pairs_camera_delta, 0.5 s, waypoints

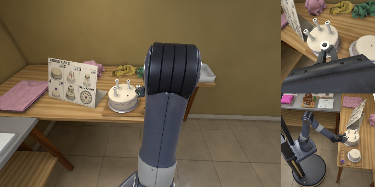R -13 -18 775, -49 4 87, 79 -41 46, 15. Base. Camera 693, 0 -75 -66

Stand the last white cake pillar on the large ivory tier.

position x=-71 y=-33 z=+25 rotation rx=+0.3 ry=-0.2 rz=+0.1 grip=-7 | base forward=+0 left=+0 turn_left=+0.0
